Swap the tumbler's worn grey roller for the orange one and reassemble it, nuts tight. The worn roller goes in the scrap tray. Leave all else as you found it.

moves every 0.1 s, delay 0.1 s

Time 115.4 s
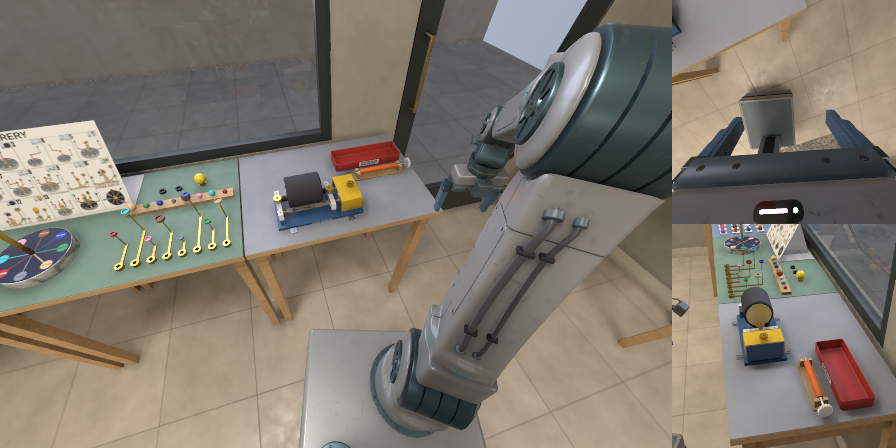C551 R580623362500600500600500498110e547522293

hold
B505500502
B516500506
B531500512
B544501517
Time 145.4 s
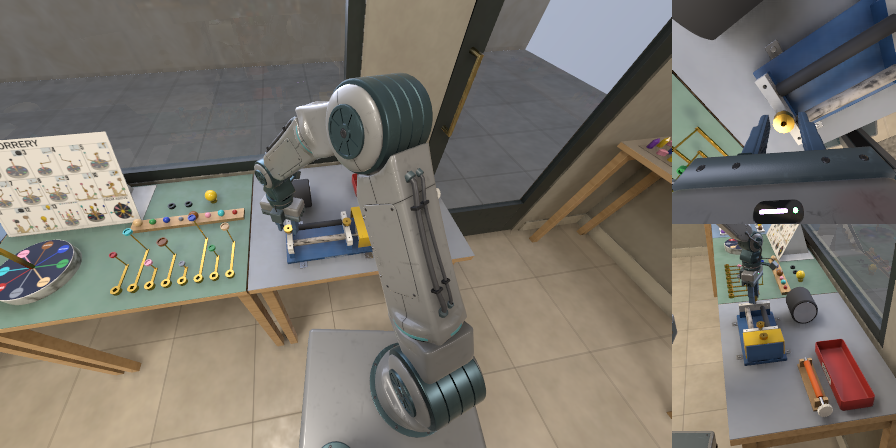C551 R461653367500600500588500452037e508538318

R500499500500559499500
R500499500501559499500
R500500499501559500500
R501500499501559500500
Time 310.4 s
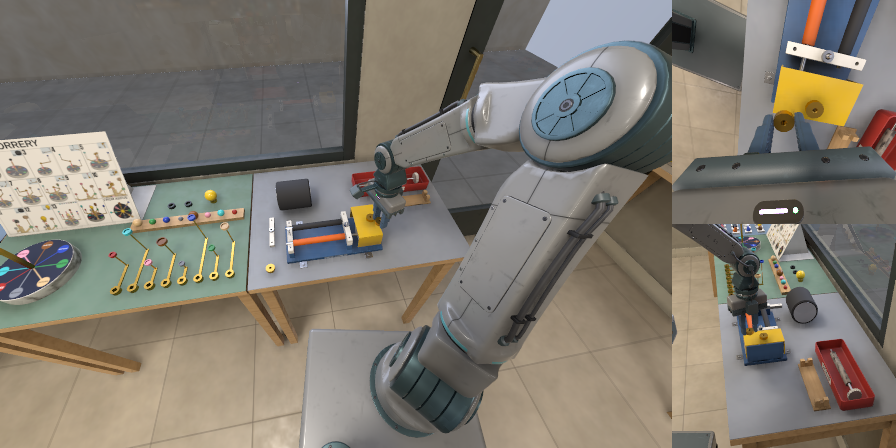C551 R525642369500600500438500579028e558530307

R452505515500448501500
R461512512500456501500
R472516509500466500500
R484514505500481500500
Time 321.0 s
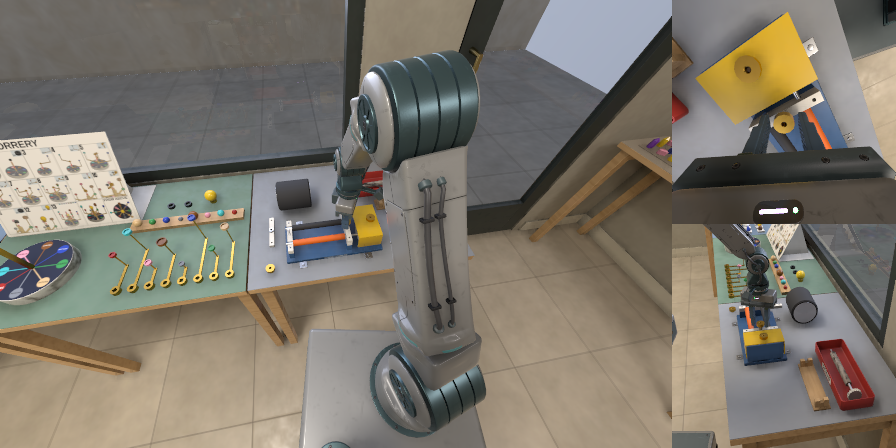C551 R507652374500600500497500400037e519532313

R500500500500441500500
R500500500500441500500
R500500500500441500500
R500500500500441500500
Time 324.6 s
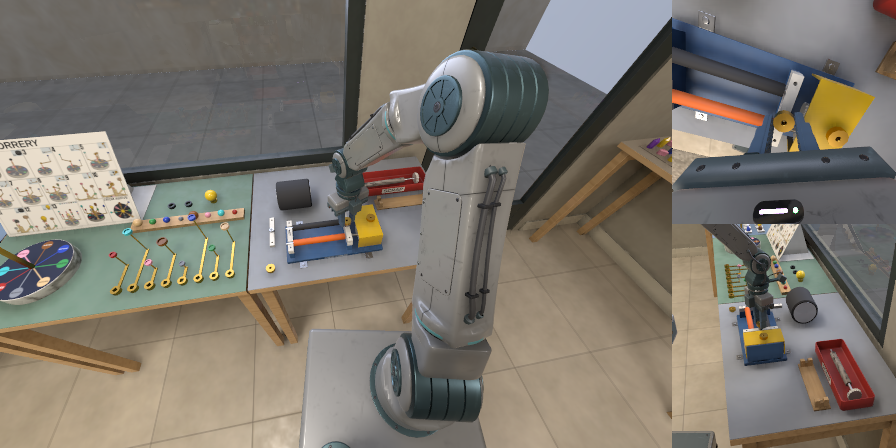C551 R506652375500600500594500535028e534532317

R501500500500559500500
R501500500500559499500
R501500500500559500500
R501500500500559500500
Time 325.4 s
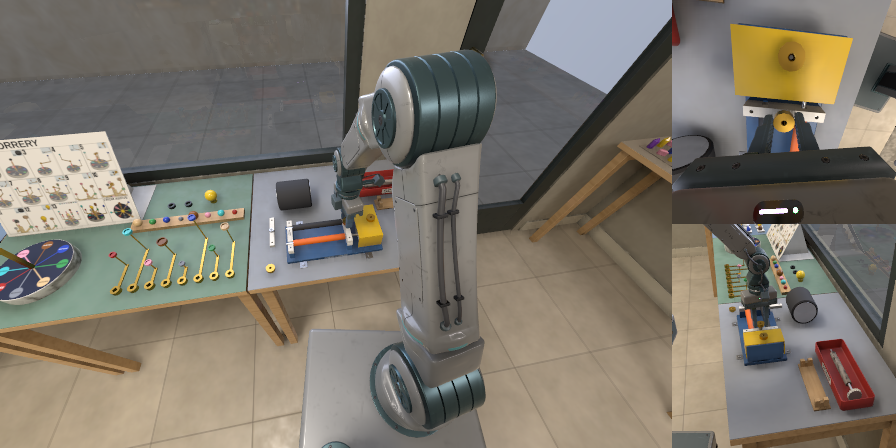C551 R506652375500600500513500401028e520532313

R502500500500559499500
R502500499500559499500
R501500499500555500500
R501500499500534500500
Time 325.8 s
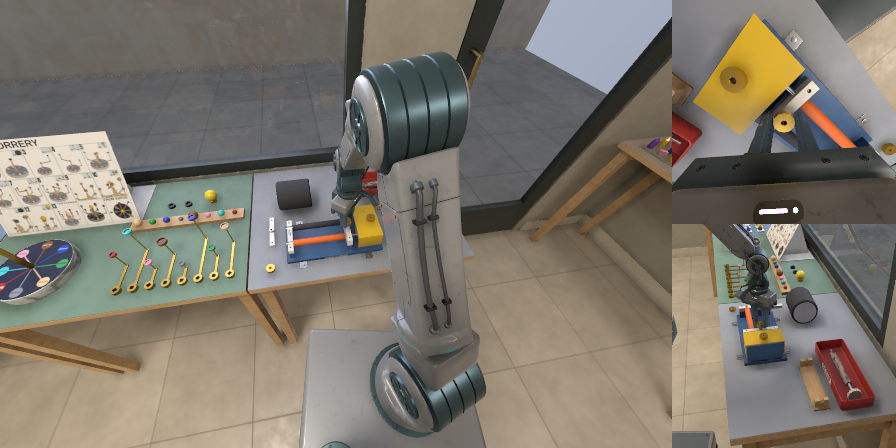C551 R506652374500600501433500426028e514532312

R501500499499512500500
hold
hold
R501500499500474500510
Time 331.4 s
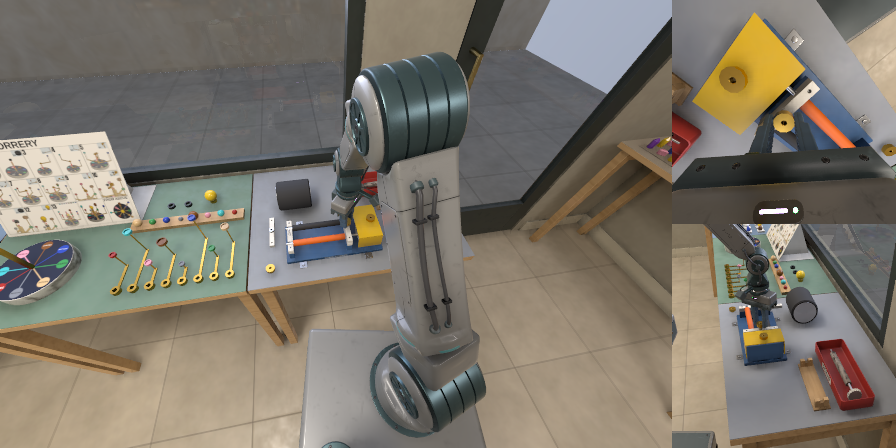C551 R506653375500600501433500426026e514532312

hold
hold
hold
R501500499499475500511
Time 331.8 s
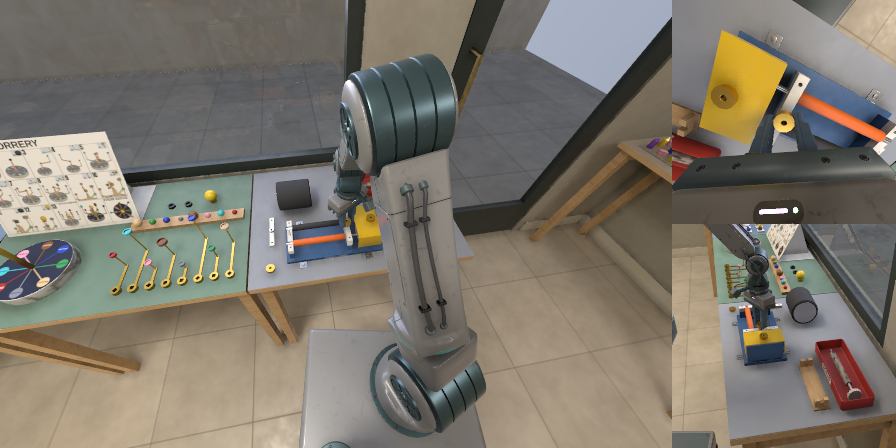C551 R506653375500600501425500434026e513532312

R501500499499450500500
R501500500500442500500
R500500500500441500500
R500500499500441500500
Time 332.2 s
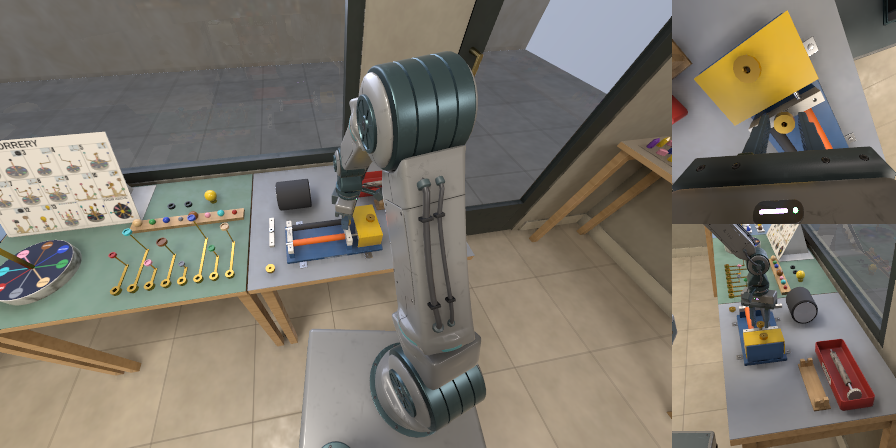C551 R506653374500600500496500400037e519532314

R500500500500442500500
R500500500500442500500
R500500500500441500500
R500500500500441500500
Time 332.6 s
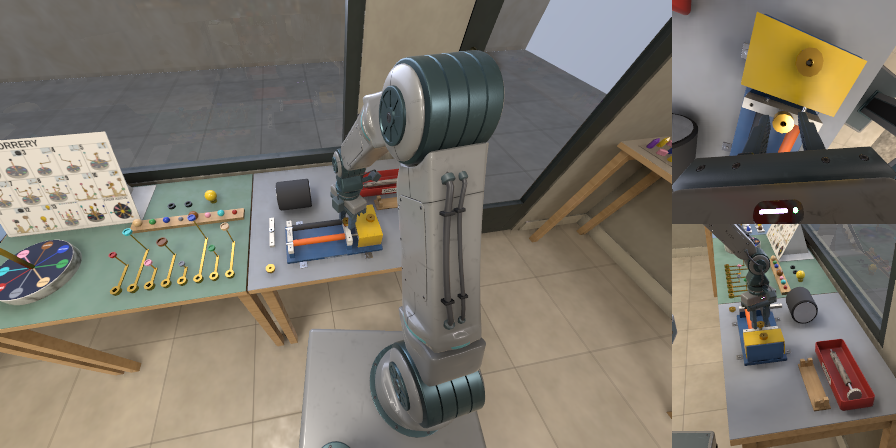C551 R506653374500600500575500434037e526532315

R500500500500442500500
R500500500499442500500
R500500500499442500500
R500500500500442501500
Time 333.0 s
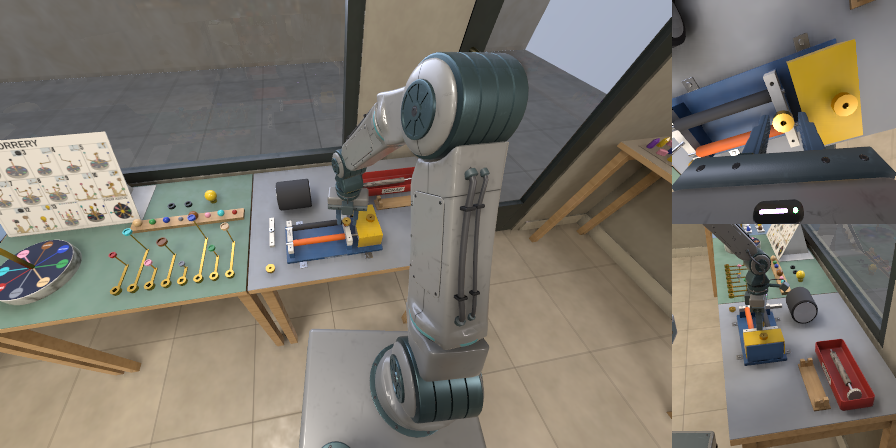C551 R506653374500600500599499515037e532532317

R500500500500442501500
R500500500500442500500e520504506
R500500500500441500500
R501500500500441500500
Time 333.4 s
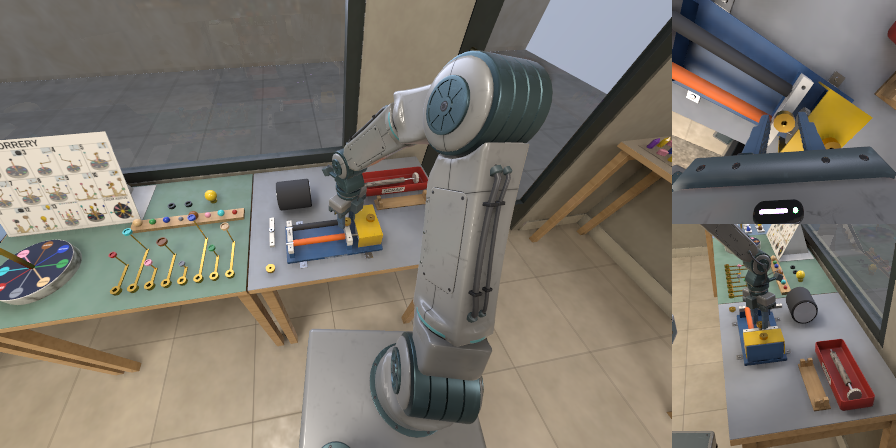C551 R506653374500600500550500586037e540534320

R500500500500442500500
R500500500500442500500
R500500500500442500500
R500500500500442500500
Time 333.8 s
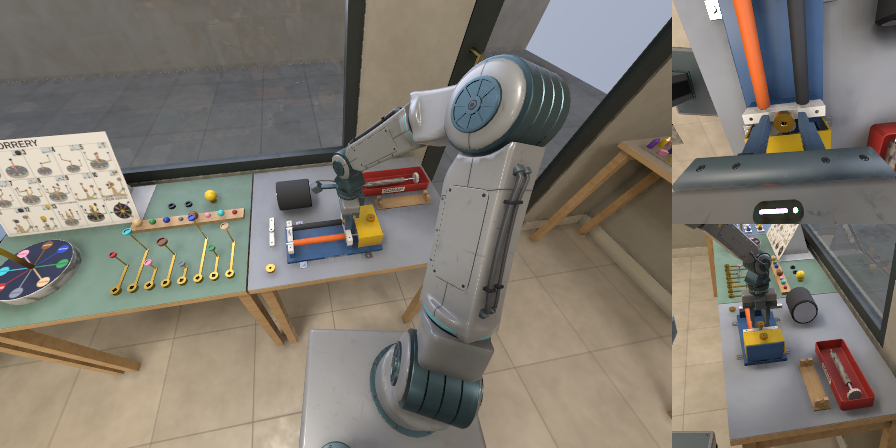C551 R506653375500600500465500594037e548537322

R500500500500442500500
R500500500500442500500
R500500500500446501500
R500500500500466500500
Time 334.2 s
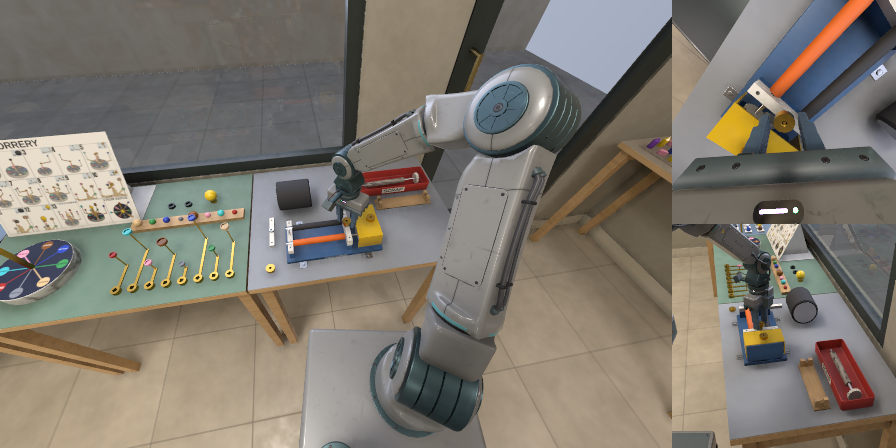C551 R506653375500600500406500535037e557541325

R500500500500488500500
hold
hold
R501500500500524500463
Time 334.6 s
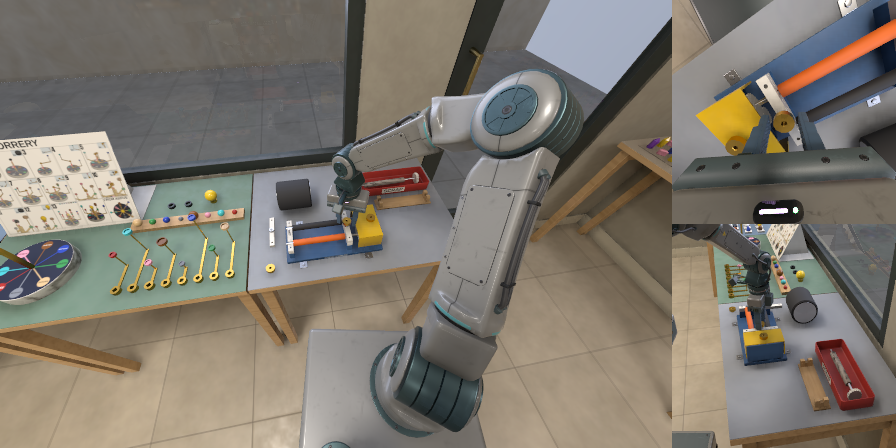C551 R506653375500600500403500525037e558541326

R500500500500547500500
R499500500500555500500e483491494
R500500499500555500500
R500500499500555500500
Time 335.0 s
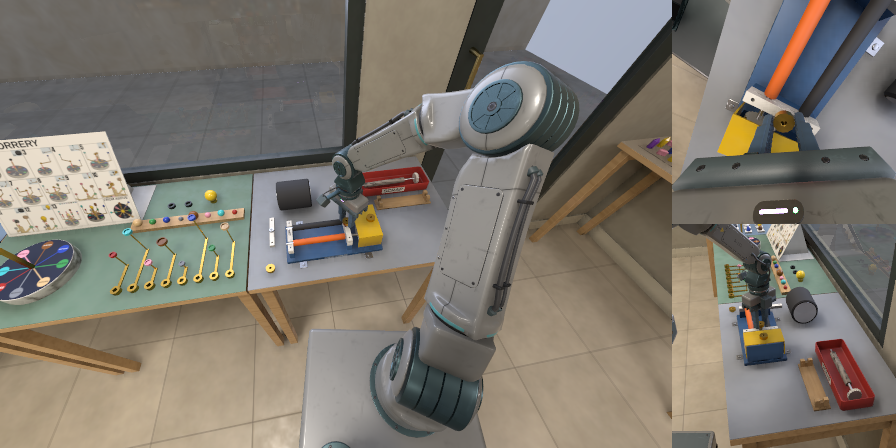C551 R506653375500600500447499585028e550538323

R500500499500555500500
R500500499500555500500
R500500500499556500500
R500500500499556500500
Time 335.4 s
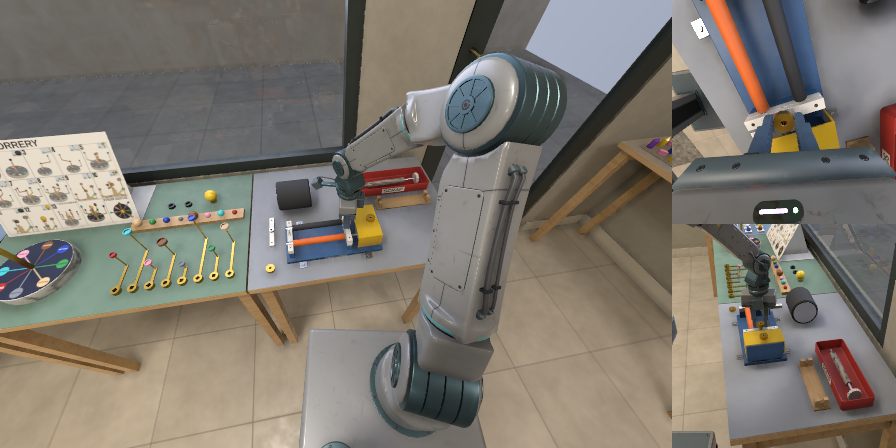C551 R506653375500600501528500596028e542534320

R500500500500555499500
R500500500499555499500
R500500500500555500500
R500500500500555500500
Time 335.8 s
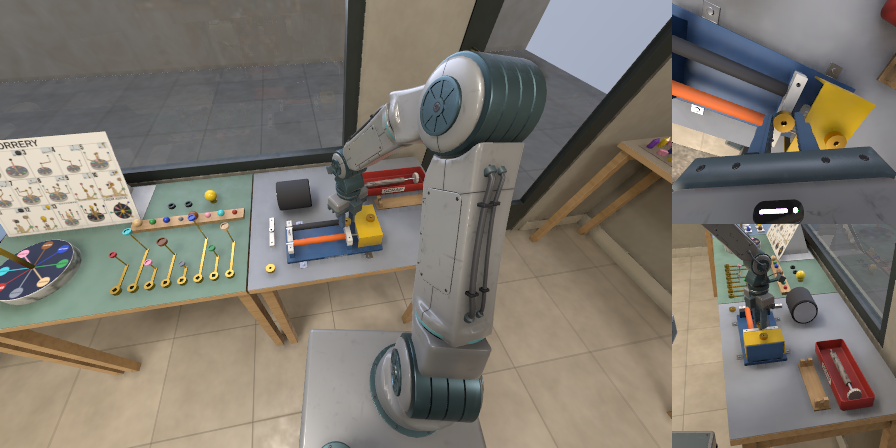C551 R506653374500600500590500544028e534533318

R500500500500555500500
R501500500500556500500
R501500500500554500500
R501500500500545500500
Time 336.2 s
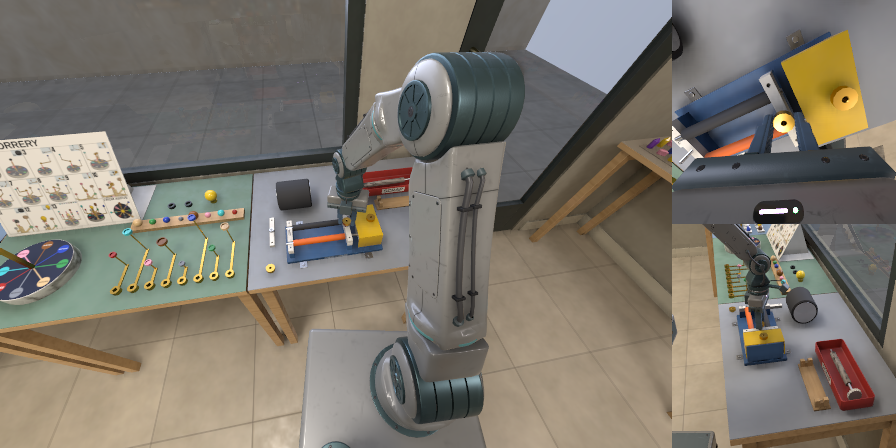C551 R506653374500600500593500463028e528532316

R501500500500537500500
R501500500500533500500e495500499
R501500500500532499500
R501500500500532499500
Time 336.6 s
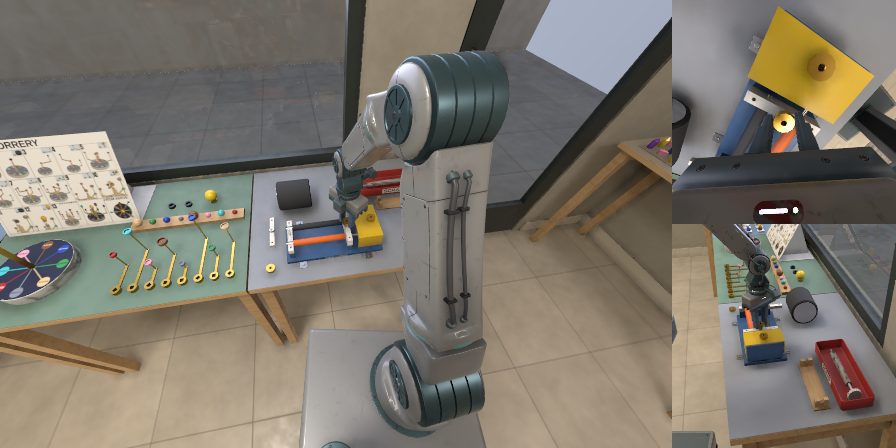C551 R506653374500600500562500421028e524532315

R501500500500532500500
R501500500500532500500
R501500500500532499500
R501500500500532499500
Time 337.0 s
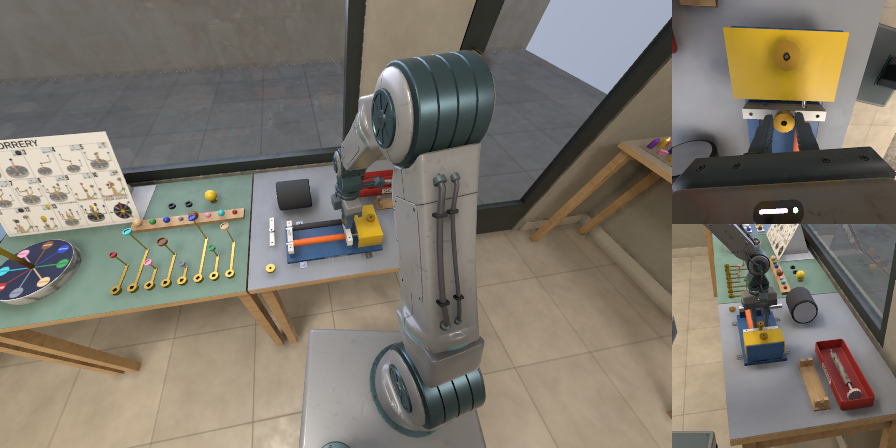C551 R506653375500600500518500402028e521532314

R501500500500532500500
R501500500500532500500
R500500499500531500500
R500500500500524500500
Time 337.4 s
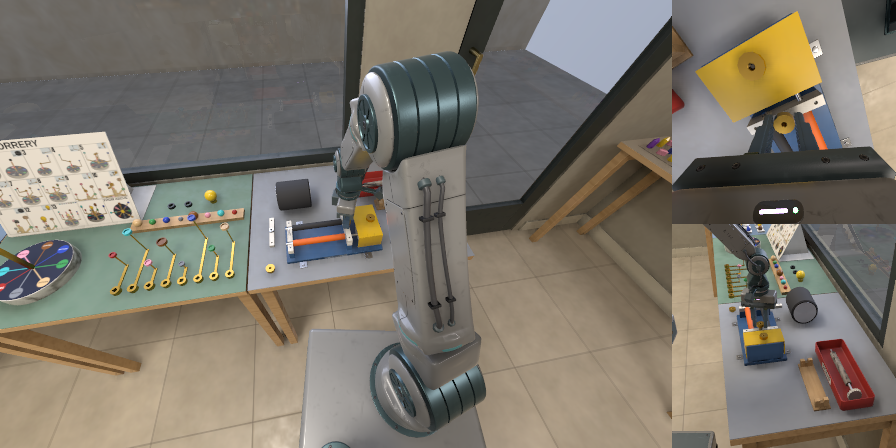C551 R506653374500600500470500405026e517532313

R500500500500515500500
R500500500500511500500
R500500500500511500500
R500500500500512500500
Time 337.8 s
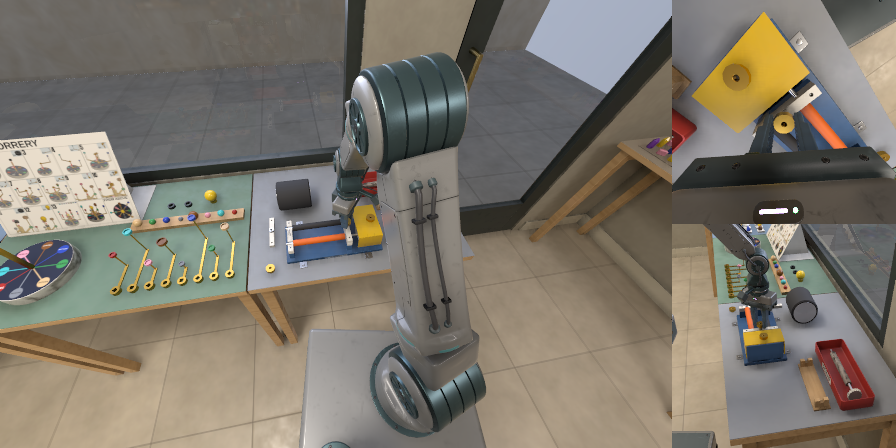C551 R506653374500600500453500412026e515532313

R500500500500497500500
hold
hold
hold
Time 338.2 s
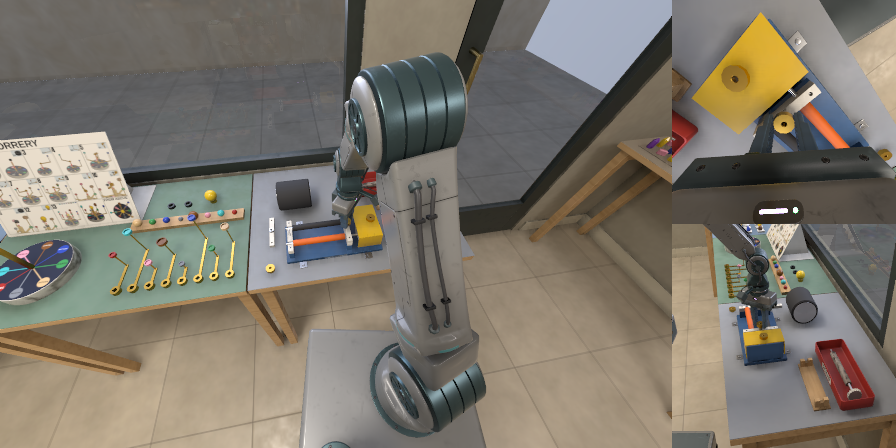C551 R506653374500600500454500411026e515532313

hold
R500500500500499500516
hold
hold
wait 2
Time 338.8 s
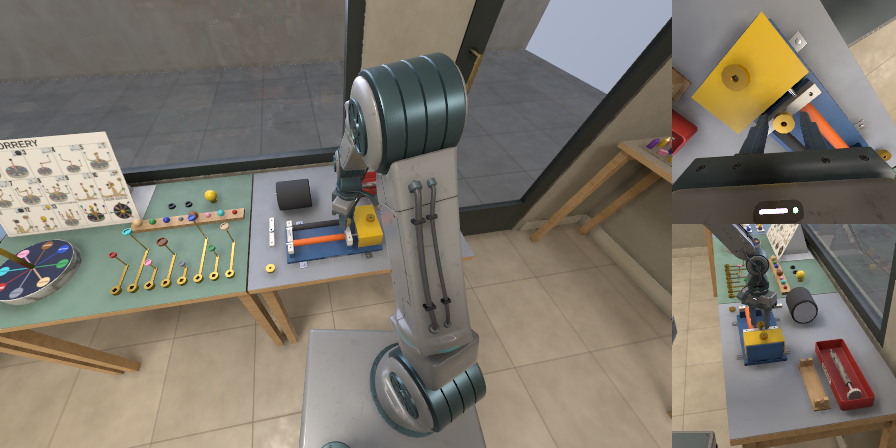C551 R506653374500600500455500411042e515532313

hold
R500497500
R500494500
R500490500
R498487500500498500500
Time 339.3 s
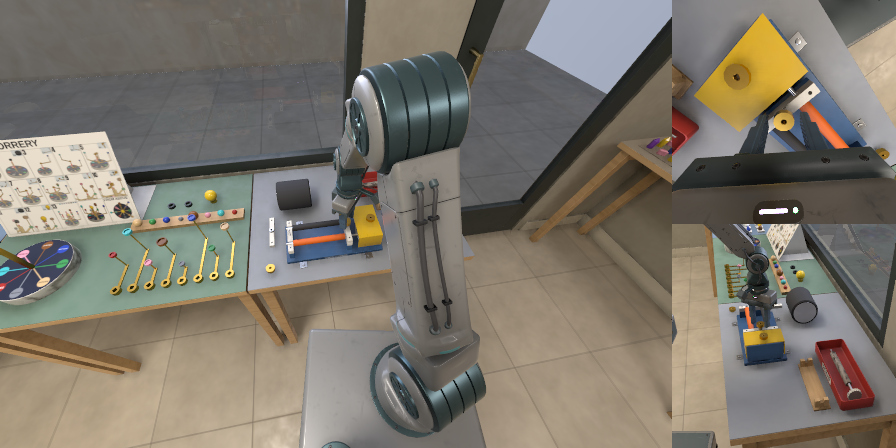C551 R506651374500600500455500411042e516531311

R486485501500488500500
R472484502500476500500
R459487504500465500500
R451491505500457500500
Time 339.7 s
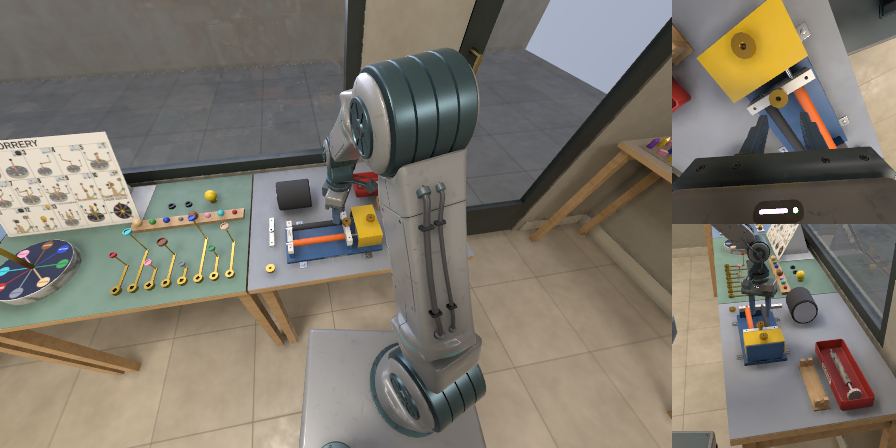C551 R495644375500600500486500401042e515531309

R447496505500453500500
R447499504500453500500
R448502504500453500500
R448505504500453501500
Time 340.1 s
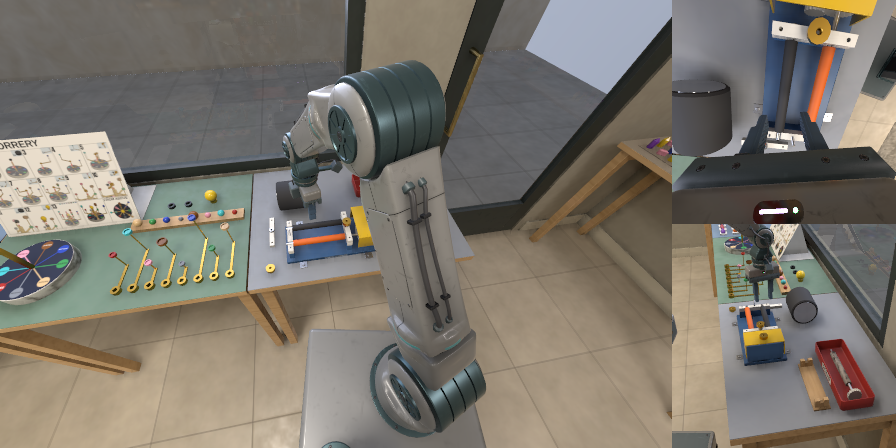C551 R472643377500600500555500416042e509535314

R448511504499453501500
R450516504500453500500
R455524504500453500500
R461531503500455501500
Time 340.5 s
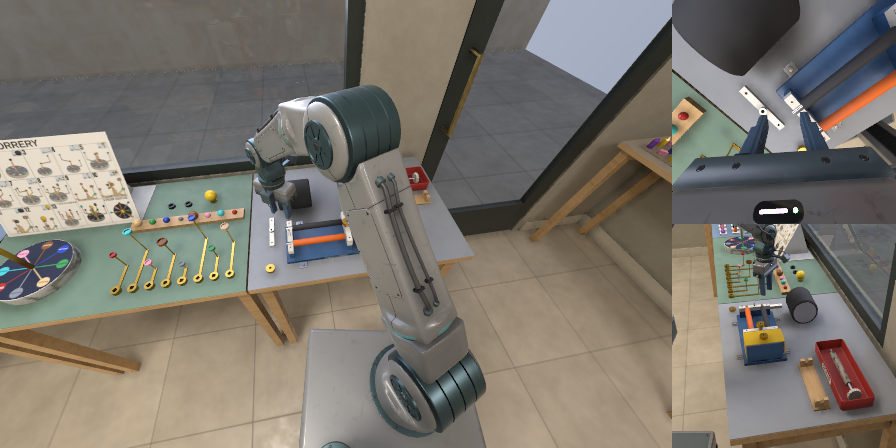C551 R451650379501600500596499473042e501546324

R474534503500461501500
R487532501500470501500
R496522500500484501500
R499513500501495500500
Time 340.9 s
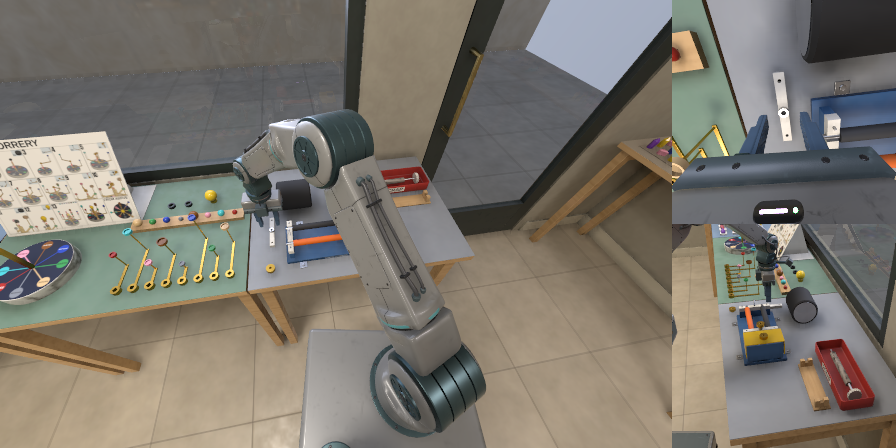C551 R443663379500600499599500517042e497555331

R500505500
hold
hold
hold
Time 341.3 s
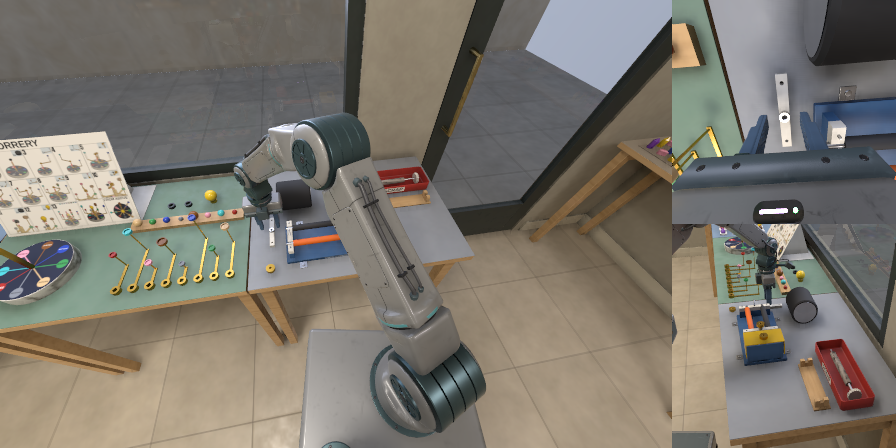C551 R443665380500600500598500518042e496556331

hold
R501509500499500500490
R501518501
R500518501500501501500
R500512500
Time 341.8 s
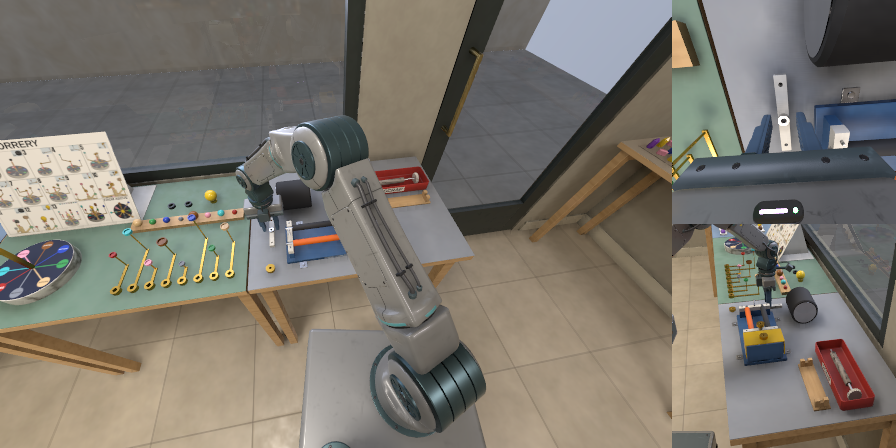C551 R443670380500600499598500518032e495559333

R501506499500500500500
hold
hold
hold
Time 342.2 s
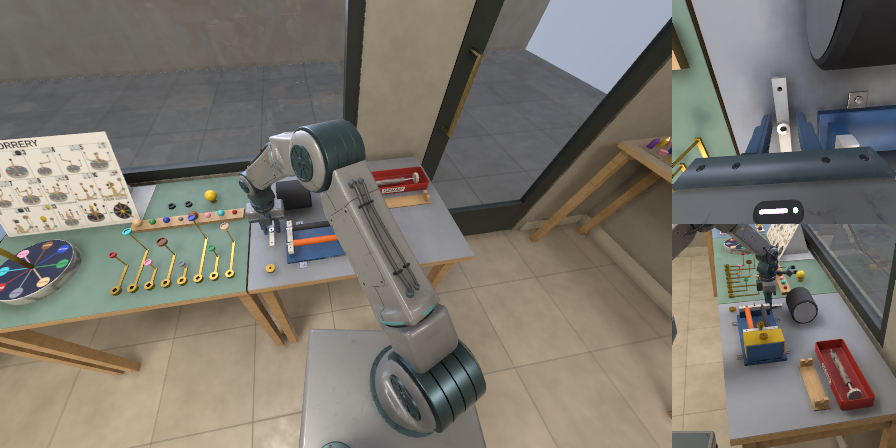C551 R443672380500600500599500517032e495560333

hold
R500499500500500500468
hold
R500500500
hold
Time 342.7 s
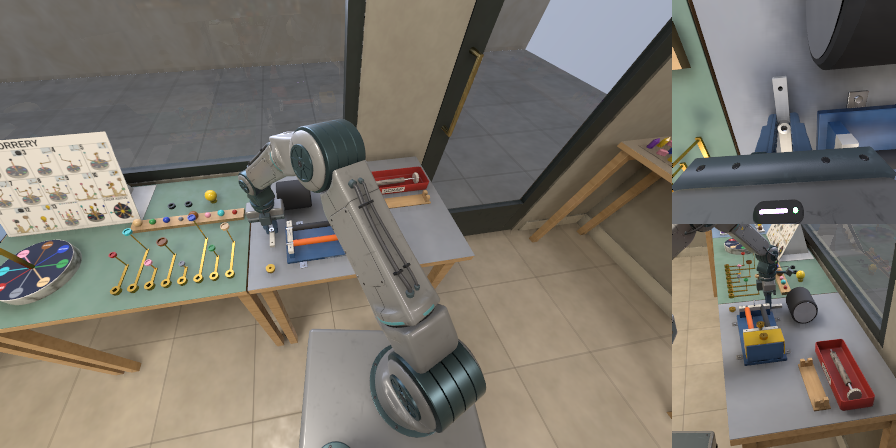C551 R443672380500600500599500517016e495559333

R500499500
R500494500
R500487500
R503477499
R506468497
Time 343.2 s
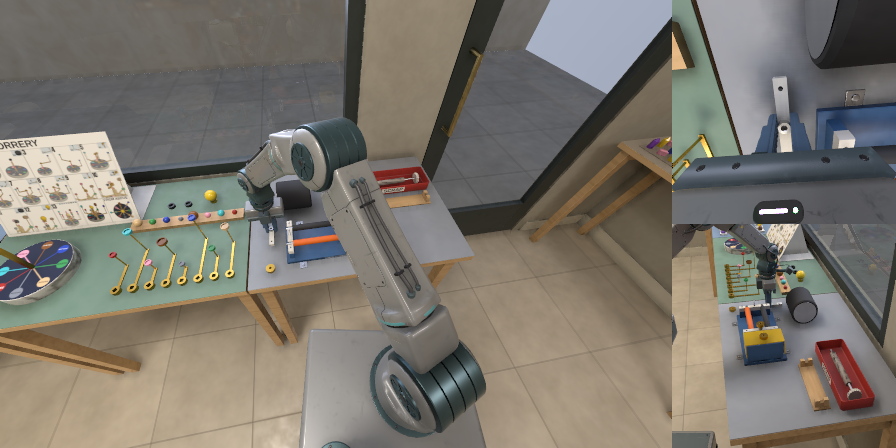C551 R443668380500600500599500517016e496556332

R513462492
R520461487
R526465481e526468479
R530473479
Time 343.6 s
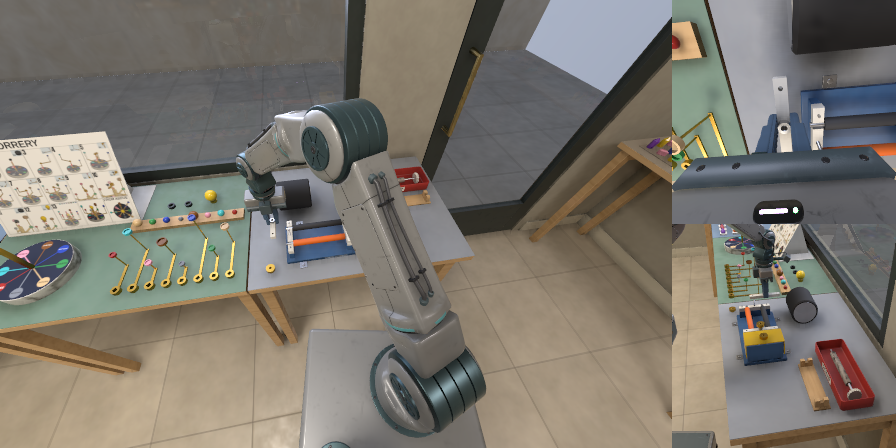C551 R450652375500600500599500517016e505543323

R529488481
R523502485
R513509492
R504508497
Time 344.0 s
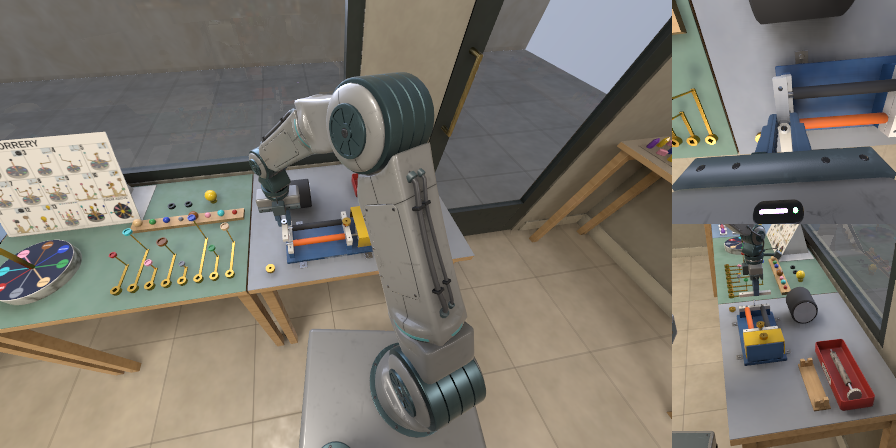C551 R461648368500600500599500517016e511537318

R500505500
hold
hold
hold
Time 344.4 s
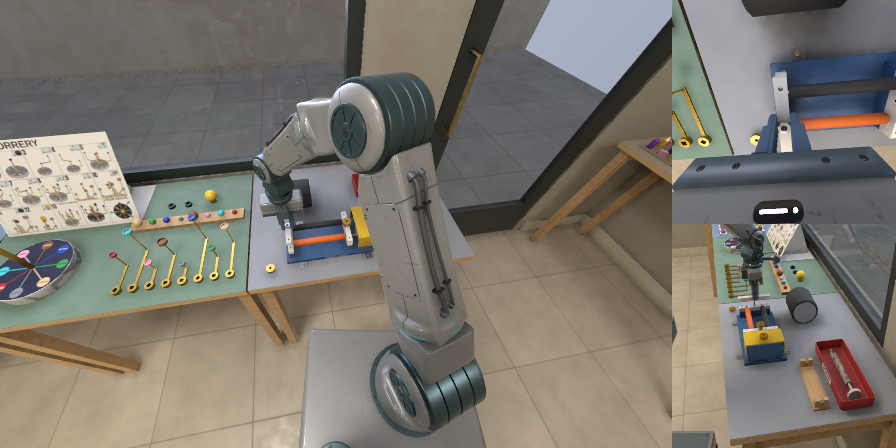C551 R461650368500600500599500517016e511538319

R500501500
R500503500
R500505499
R500506499501500500500
R500506500
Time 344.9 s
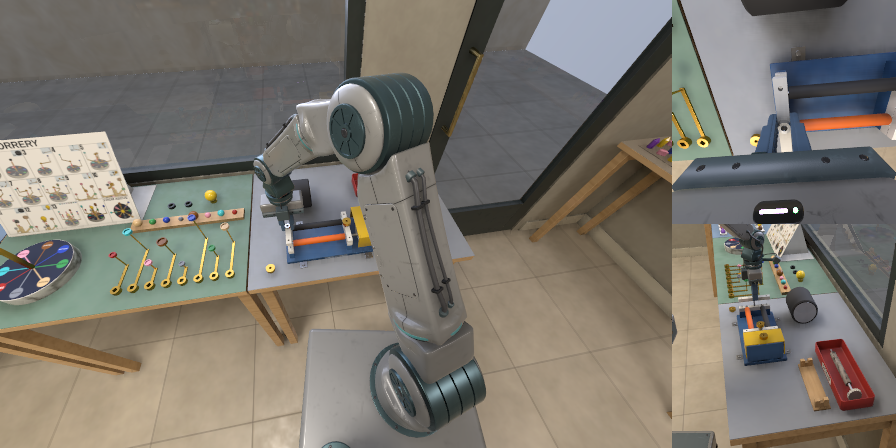C551 R461652368500600500598500517016e510538319

R500505500
R501505501
R501506500
R500506500
